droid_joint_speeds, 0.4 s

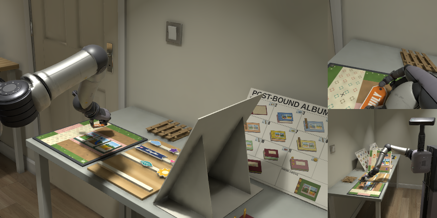R joints 110 18 32 91 37 38 -11, 629 -68 854, 37 43 -82, 76 -65 0, 27, tips 13 12 104, 13 65 106, 5 37 54, -8 36 48. Torso joints 759. Base. Camera -723 -888 1509, 87 35 -35, 38 -92 3

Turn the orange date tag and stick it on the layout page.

[-0.29, -0.24, -0.01, -0.68, -0.14, -0.73, -0.27, 0.85, 0.000, 0.000, 0.000, 0.000, 0.000, 0.000, 0.000, 0.000, 0.000, 0.000, 0.000, 0.000, 0.000, 0.000, 0.000, 0.000]
